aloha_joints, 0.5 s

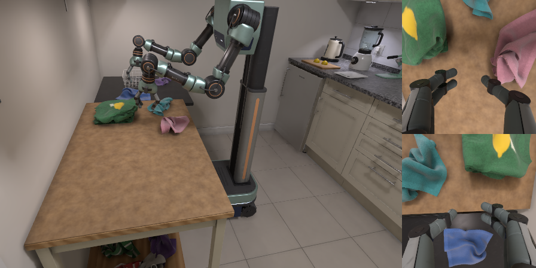R joints 31 -3 80 8 -103 -4, 601 -177 157, 14 18 -97, 98 12 16, 43, tips 0 -31 145, 12 30 147, -12 30 147. L joints 18 3 98 18 -108 -8, 525 194 144, 12 -25 -96, -96 22 -17, 44, tips 0 31 145, 12 -29 146, -12 -30 147. Torso joints 787. Base. Camera 463 1328 632, -17 -85 -50, -98 17 5
[0.313, 0.044, 1.705, 0.306, -1.881, -0.139, 0.35, 0.000, 0.031, 0.145, 0.012, -0.029, 0.146, -0.012, -0.030, 0.147, 0.547, -0.045, 1.401, 0.145, -1.802, -0.074, 0.34, 0.000, -0.031, 0.145, 0.012, 0.030, 0.147, -0.012, 0.030, 0.147, 0.787, 0.000, 0.000, 0.000]

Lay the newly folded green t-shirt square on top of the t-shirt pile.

[0.407, -0.034, 1.495, 0.347, -1.753, -0.045, 0.35, 0.000, 0.031, 0.146, 0.012, -0.030, 0.146, -0.012, -0.030, 0.147, 0.575, -0.086, 1.254, 0.231, -1.709, -0.175, 0.35, 0.000, -0.031, 0.145, 0.012, 0.030, 0.147, -0.012, 0.030, 0.147, 0.787, 0.000, 0.000, 0.000]
